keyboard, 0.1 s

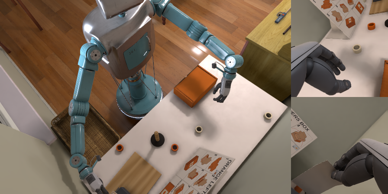R -279 1017 -20, 49 58 -65, 45 -81 -39, 0, tips 16 41 123, 23 50 126, 5 51 125. L 286 1082 503, -31 95 3, -4 -4 100, 24, tips 15 -27 124, 21 -66 126, 4 -66 125. Base. Camera 2021, -10 90 43, 99 11 0

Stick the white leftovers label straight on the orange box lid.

R> d2 r13 s1 L> x1
